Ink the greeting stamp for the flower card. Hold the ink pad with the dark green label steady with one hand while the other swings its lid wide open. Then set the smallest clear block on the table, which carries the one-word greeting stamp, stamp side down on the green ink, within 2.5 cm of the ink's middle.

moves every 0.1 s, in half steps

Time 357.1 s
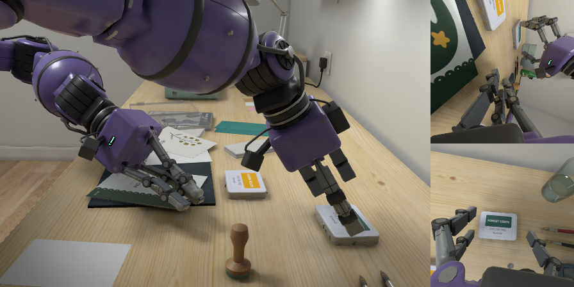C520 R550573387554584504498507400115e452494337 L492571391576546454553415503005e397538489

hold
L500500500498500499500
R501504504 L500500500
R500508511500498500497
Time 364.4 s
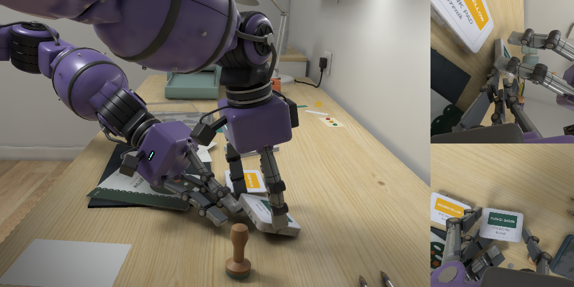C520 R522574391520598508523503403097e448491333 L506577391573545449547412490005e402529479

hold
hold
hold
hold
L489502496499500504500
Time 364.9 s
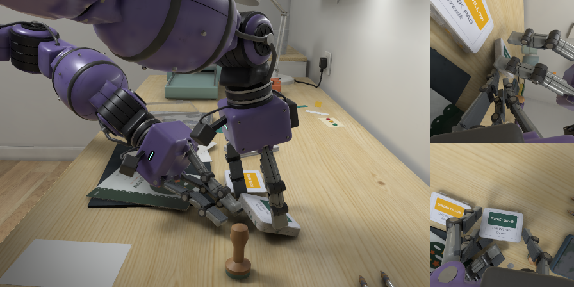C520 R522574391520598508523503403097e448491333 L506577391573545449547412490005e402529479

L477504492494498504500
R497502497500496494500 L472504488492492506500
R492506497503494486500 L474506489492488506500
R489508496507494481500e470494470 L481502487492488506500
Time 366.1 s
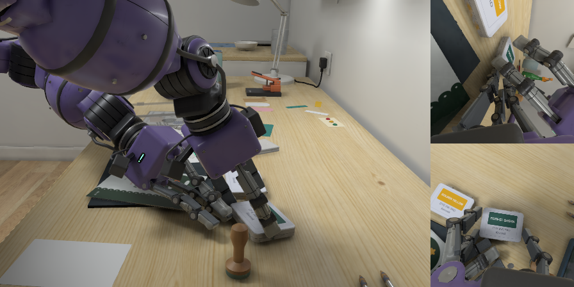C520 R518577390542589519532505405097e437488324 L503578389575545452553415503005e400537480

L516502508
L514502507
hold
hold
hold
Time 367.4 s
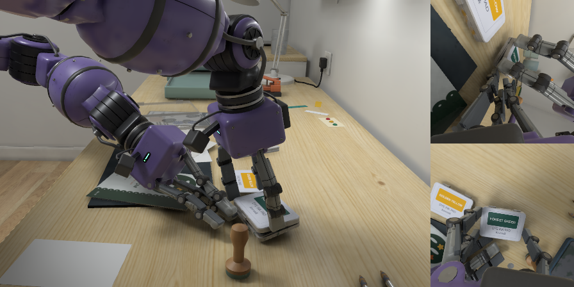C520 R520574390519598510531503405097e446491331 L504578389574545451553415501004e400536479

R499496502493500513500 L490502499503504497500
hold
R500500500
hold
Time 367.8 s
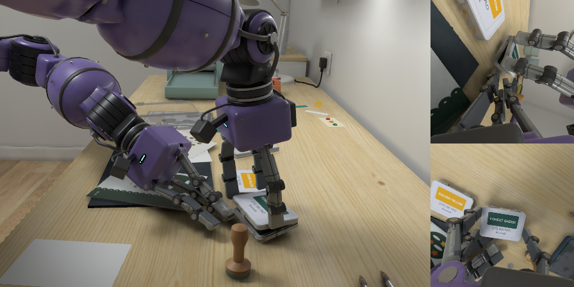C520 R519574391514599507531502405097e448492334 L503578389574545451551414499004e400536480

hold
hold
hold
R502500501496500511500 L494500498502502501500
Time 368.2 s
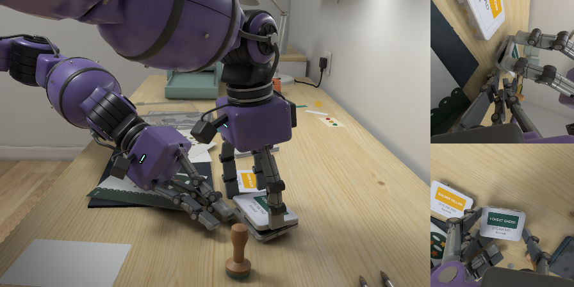C520 R519574391513599507531502405097e448492334 L503578389574545451551414499004e400536480

R504502501490500522500 L490498499503504499500
R508506503487500529500 L492496499503506497500
R509506503486500533500 L496492501503506497500
R509502503486500533500 L500488500505506498500
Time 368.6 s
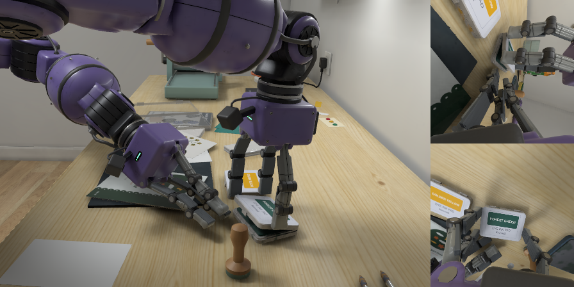C520 R521575391490599498531501405097e457496344 L501577389573545449550413494005e400534482

R509500505484500533500 L502488501
R509496505486500529500 L504488501503504499500
R507496505489500526500 L505492504503504499500
R504498501492500516500
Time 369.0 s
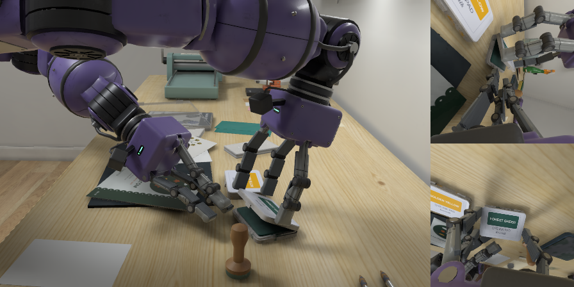C520 R523574392469594489531499405097e466503361 L502574390572546448549413491005e401530482

L502498501
R500502500
L501500498
hold
hold
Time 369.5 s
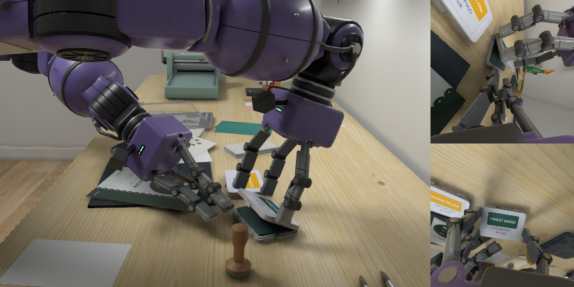C520 R523574392468594488531499405097e467504363 L503574390572546448549413491005e401529481

hold
Le497510501
Le495524502
L502500501e493530502
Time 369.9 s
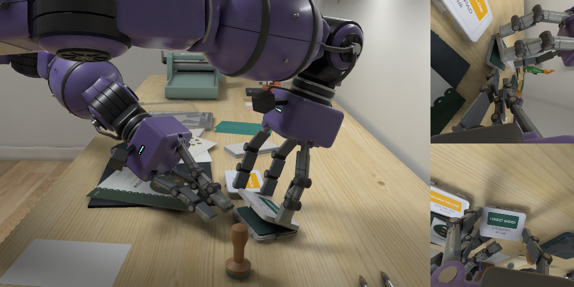C520 R523574392468594489531499405097e467504363 L502574390572546448549413491005e401532482

L516502508501502498500
L533504514503504497500
L528506510
R500502500499500502515 L511512504
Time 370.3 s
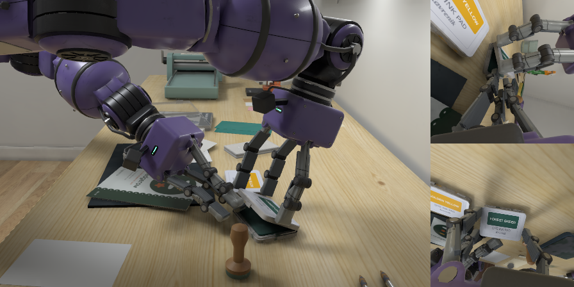C520 R523574392468594489531499405097e467504363 L507575391572546447547413489004e401530479

L502512501
L502506501500500500500
hold
hold
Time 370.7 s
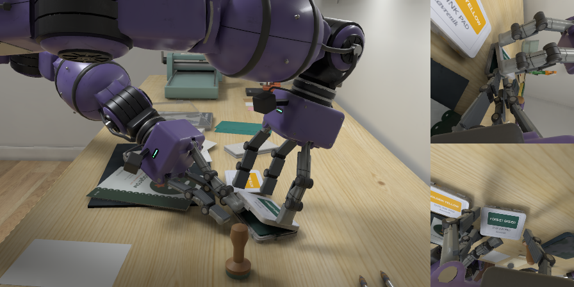C520 R523574392467594488531499405109e467505363 L508576391572545447547413489004e401531479

L500502500
hold
hold
hold
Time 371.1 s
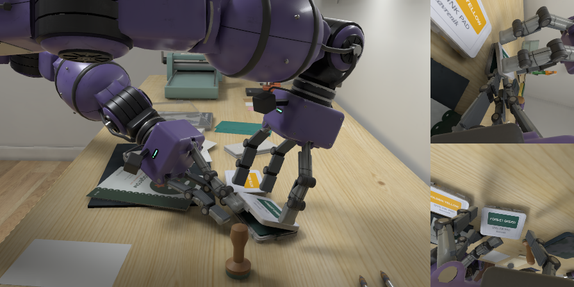C520 R523574392467594488531499405112e467505364 L508577391572545447547413489004e401531479

R503494499503500491500
R503486499505502479500
R499480496510504472500 L500500500
R498480495513506471500
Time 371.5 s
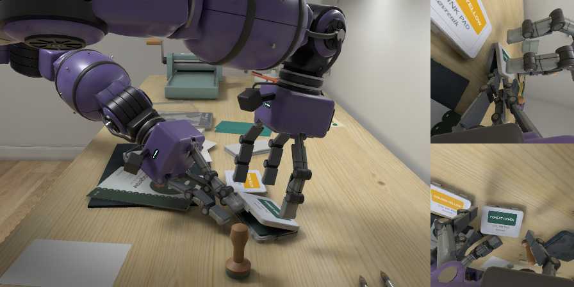C520 R523571392483598493529499404112e463500354 L508577392572545447547413489004e401531479

R497482490513506469500
R497484490511504468500
R494486487513502469500
R493490483513502469500
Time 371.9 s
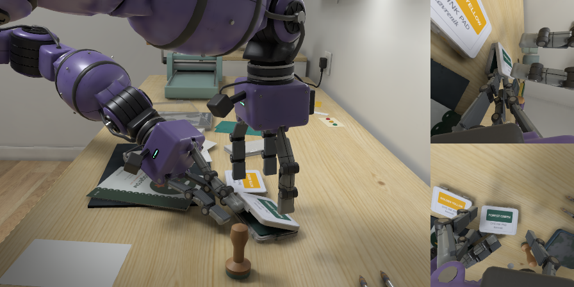C520 R522568389507600503526501403112e453493339 L508577392572545447547413489004e401531479

R493494476514502467500e439482434
R493496472513502469500
R496498458512500472500
R499502442511500476500
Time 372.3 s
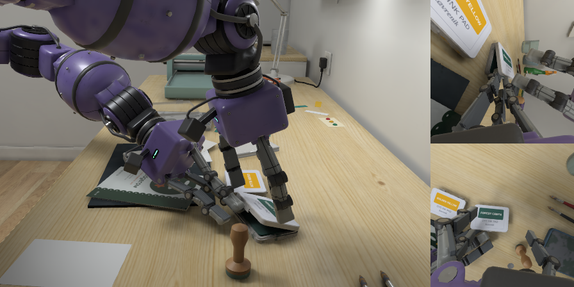C520 R521567381530595511525503403112e439489325 L508577392572545447547412489004e401531479

R501504437511500476500
R500506441511500474500
R496516452511500470500
R492524463511500468500
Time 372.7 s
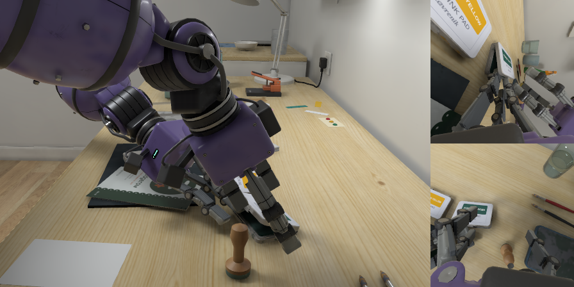C520 R521569371547587518526506404112e426486316 L508577392572545447547413489004e401531479

R493528478511500470500e459502477
R496528492510498472500
R499526502511498476500
R501522503509500482500
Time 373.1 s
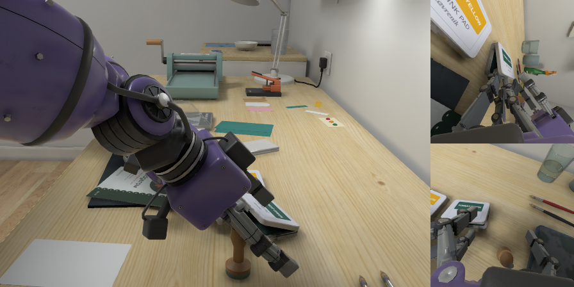C520 R520576368565572526528509404112e419489312 L508577392572546447547413489004e401531479

R514514507504500489500 L500502500
R526506511 L502502501
R525494509
R515482505
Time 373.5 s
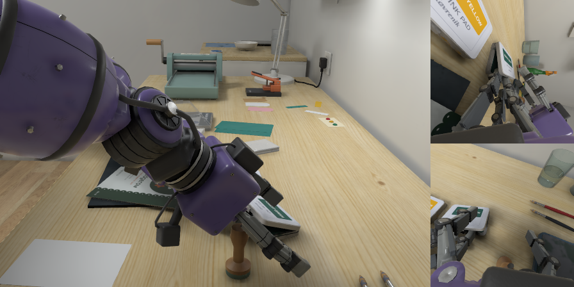C520 R524576370567569526529509405112e421493312 L508577392572545447547413489003e401531479

R518468504
R525462509
R531464513
R535468515
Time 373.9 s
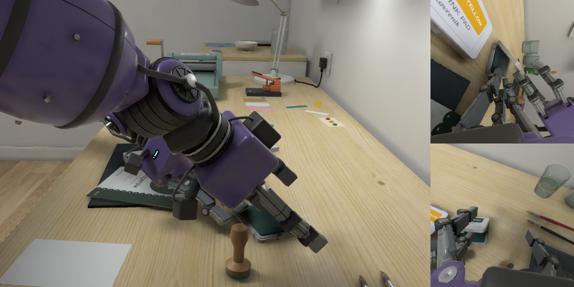C520 R530568372567570526529509405112e424488315 L508577392572545447547413489003e401531479

R541472515
R543480515
R543488515
R543494515
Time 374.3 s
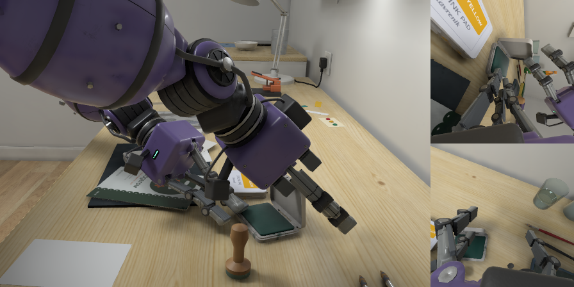C520 R539564376567570526529509405112e430488319 L508577392572545447547413489003e401531479

R540500514
R534504512
R519504507
hold
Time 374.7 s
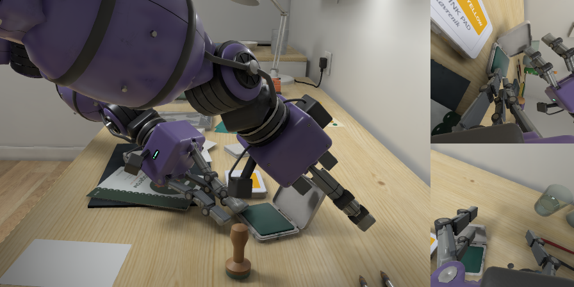C520 R545565378567570526529509405112e436489323 L508577392572545447547413489003e401531479

hold
hold
hold
R502500501
hold
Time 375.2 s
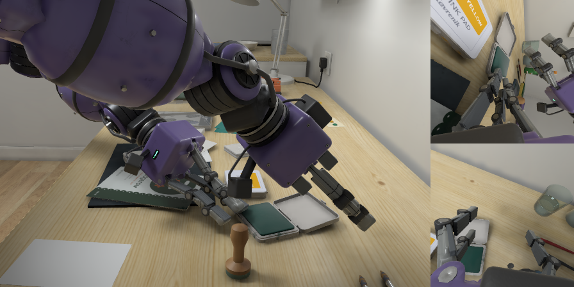C520 R545565378567569526529508405112e436489323 L508577392572545447547413489003e401531479

R497500501499500502500 L495488502
R492500504497500508500 L487466508
R485500507496498511500 L479440516
R480502510493496514500e503506499 L471422522
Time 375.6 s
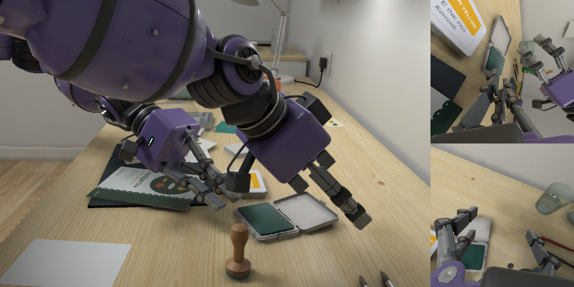C520 R543565379563573525529508405112e436489323 L505570393572545447547413489005e401528484

R477502511492496516500 L461418531
R476502513491498518500 L450426546500500500500
R476504513491498520500 L439444563500496500500e463472587
R476504513491496520500 L433462576500492500500
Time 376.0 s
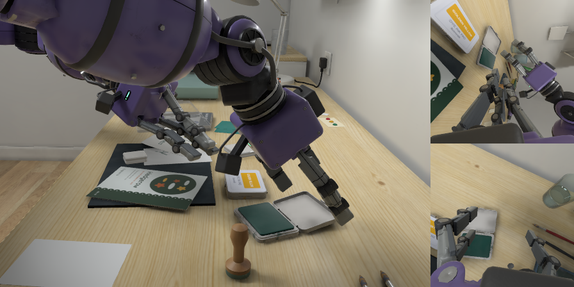C520 R538566381552582522530506405112e438490324 L494554403573545449547412489005e395520499

R476504513491496518500 L431474582499490502500
R476504513491498518500 L431484586499488502500
R476504513491498520500 L433486589500484500500e438508580
R475506510491496520500 L434488589500484500500e435506575
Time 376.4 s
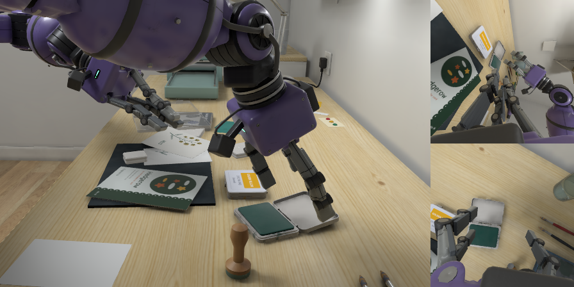C520 R533566384539590517532504405112e441490326 L479549422578545456548412494005e382522518

R477506511491496520500 L434488589499484502500e431502569
R476508513491498520500 L434490589499484502500e426500565
R476510513491498518500 L434490589500484500500e423496562
R476512513491496518500 L436488590500484500500e417490560
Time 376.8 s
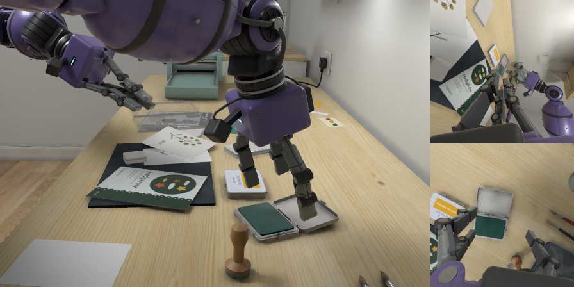C520 R527568386526596511534502406112e445491330 L464546441582545466548412501005e366522532

R476512513491496520500 L436486592500486500500e410486555
R476514513491498520500 L437486592500486500500e405482551
R477514511491498518500 L439488593499486502500
R480512510493498514500 L441486594499486502500
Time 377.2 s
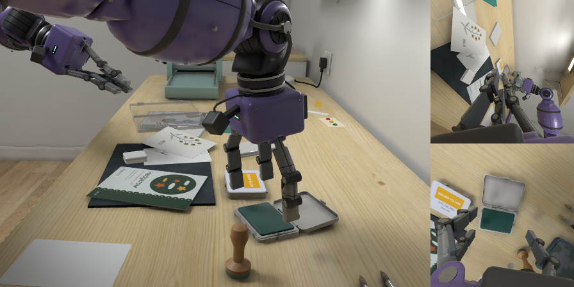C520 R522571389511599505536501407112e450493335 L450543461586545475548412506005e345519543

R482512509493498513500 L442486596500486500500e392472530
R485510505494498511500 L442488598502486501500e388466522
R492506504497498508500 L448490592499486502500e393468515
L455492579499488502500e404470508
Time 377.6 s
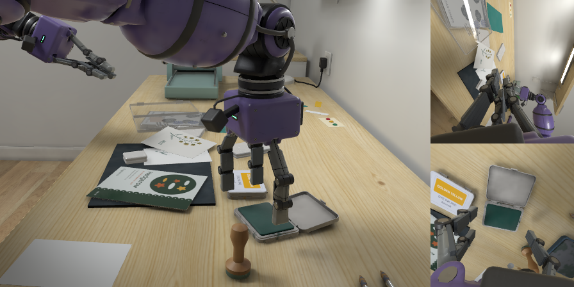C520 R519573390503600502537500407112e452494338 L438540482588545484547412511005e321513548

L463492568500490500500
R498500499 L470494555500492500500
L481496536
L493498514502498501500
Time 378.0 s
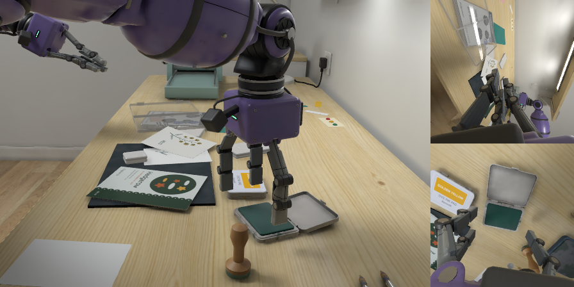C520 R519573390503600502538500407112e452494338 L431539494589545489546412514005e307508548

hold
hold
hold
R501520503 L500500500
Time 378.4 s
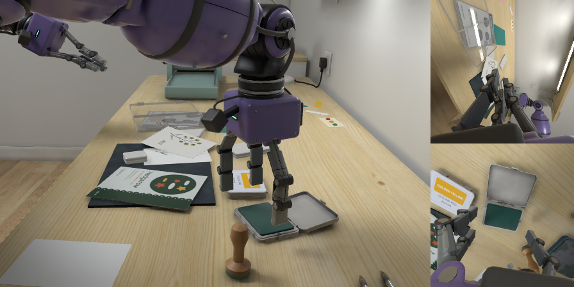C520 R519573390503600502538500407112e452494338 L431539494589545490546412513004e307508548

R503540503
R501540503
R499528502
R500514500
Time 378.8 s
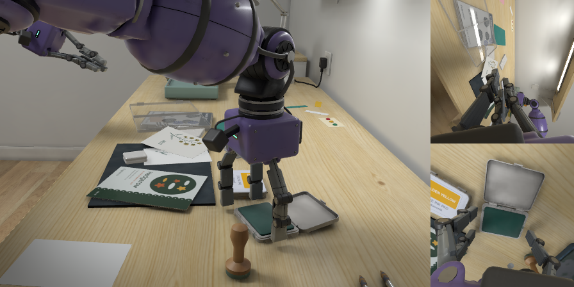C520 R519580391503600501537500407112e454495339 L431539494588545490547412513005e307508548

hold
hold
R500498500500500500480
hold
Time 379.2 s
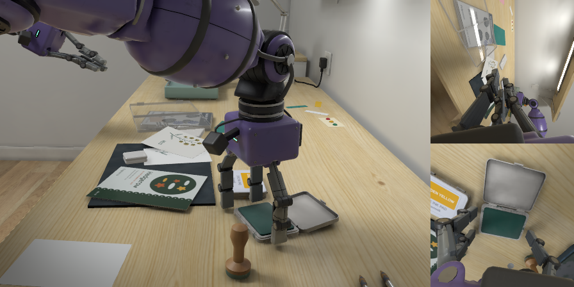C520 R519581391503600502538500407112e454495340 L431539494589545490546412513005e307508548

hold
hold
hold
hold
hold
R500500500500500500493
R500500500500500500504
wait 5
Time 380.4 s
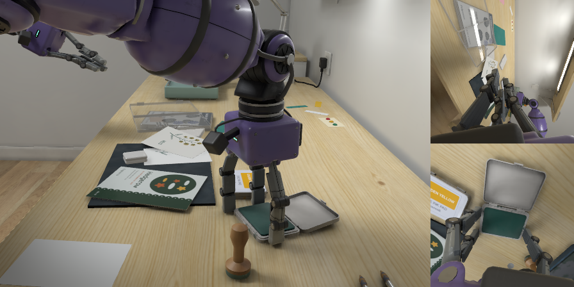C520 R519581391503600502537500407097e454495340 L431539494589545490546412513005e307508548

R513498500500504500500
R530494500500508500500
R547492498500512500500
R560494498498516499500
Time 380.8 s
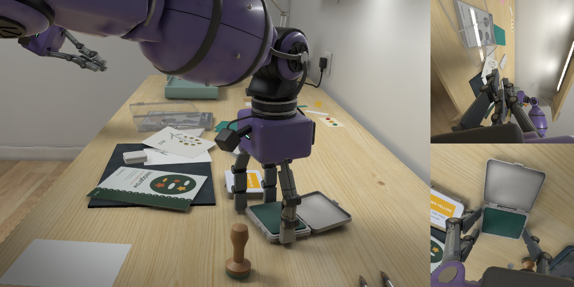C520 R525580391503600502532501405097e456496343 L431539494589545490546412513005e307508548

R567498496498518499500
R569500497499518497500
R567504496499518497500
R565506496499516497500
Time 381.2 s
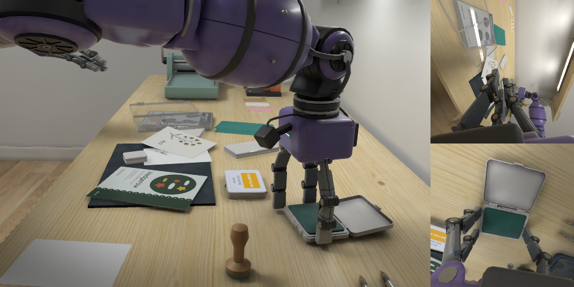C520 R538580390503600501521500402097e463501354 L431539494588545490546412513005e307508548

R550506497499512497500
R532506499499508497515
R515502499
hold
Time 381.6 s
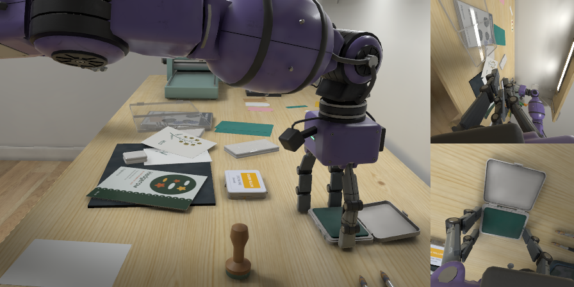C520 R547581390503600500513500401097e467505362 L431539494589545490546412513005e307508548

R502502501
hold
R500500500
hold
hold
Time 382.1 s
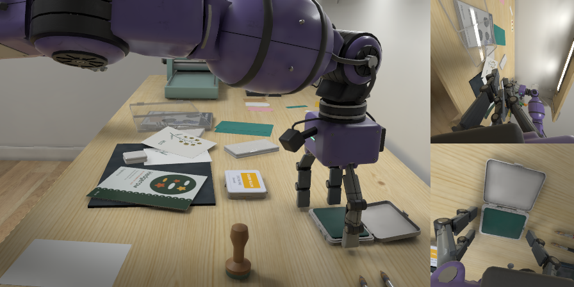C520 R548581390504600500513500401113e467505362 L431539494589545490546412513005e307508548

hold
R497474501
R490448505500500500460
R469434515503500499460
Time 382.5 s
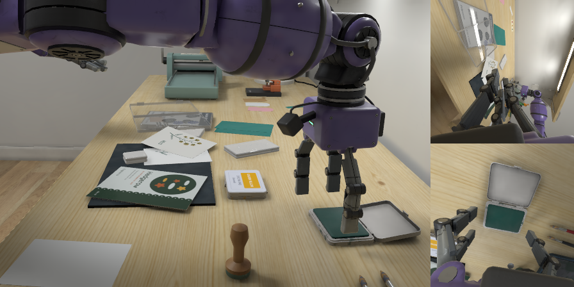C520 R546574390504600500513500401113e466503360 L431539494589545490546412513005e307508548

R449436529501498498460
R431444544501496498500
R420456557501496498500
R416466564503494497460
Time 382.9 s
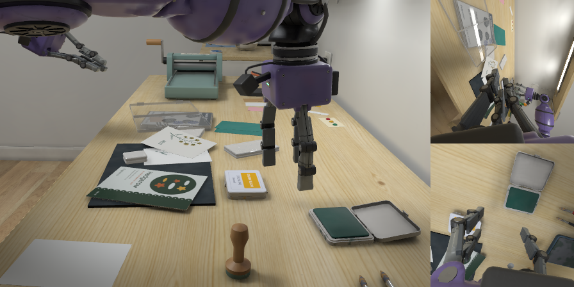C520 R530562401507600501515500401080e460497349 L431539494589545490546412513005e307508548

R413472567503494497472
R411478566503494499500
R411484566503494499500
R411490566503494497500
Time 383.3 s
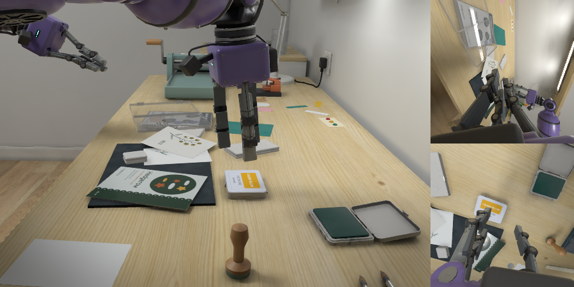C520 R514558413511599503519501402062e456494344 L431539494589545490546412513005e307508548

R408494567503494497500
R408500567503494499500
R408504567501494498500
R408508567501492498500
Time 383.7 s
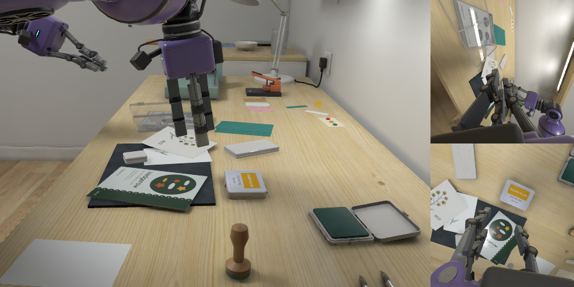C520 R491557429515599504524501403062e457494345 L431539494589545490546412513005e307508548

R408510567503492497500e515498531
R409514565503494497500
R411514564503494497500
R420520557501494498500
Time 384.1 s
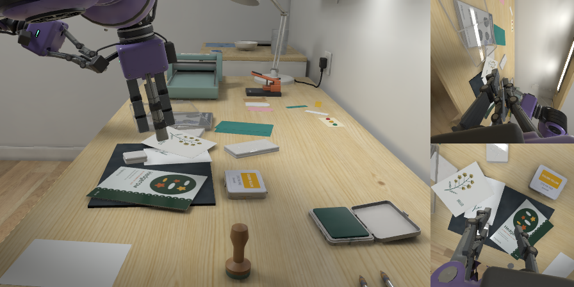C520 R473560441518598507528501404062e461494353 L431539494589545490546412513005e307508548

R434518549501496498500
R449518537503498499500
R461514526502498501500
R478508515502498501500 L500500500
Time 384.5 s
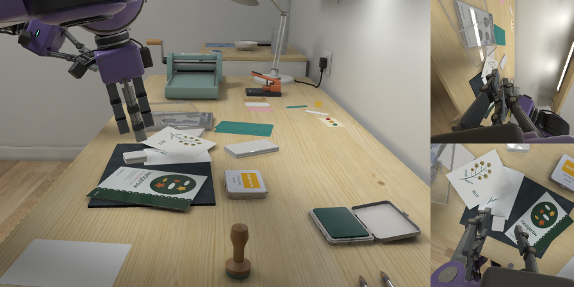C520 R462563450519598508530501405062e465495362 L431539494589545490546412513005e307508548

R491504507e500492506
Re498492499
hold
hold
hold
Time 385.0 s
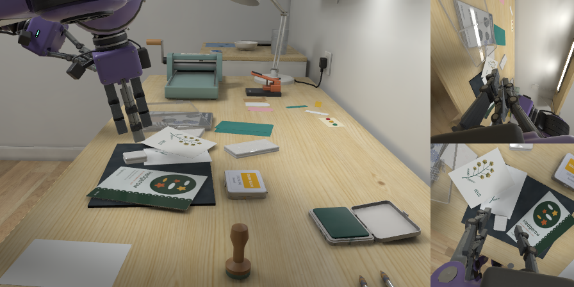C520 R460564450519598508531502405062e465495363 L431539494589545490546412513005e307508548

R499524502500502500493
R499548502500504500500
R501558503500506500500
R501552503
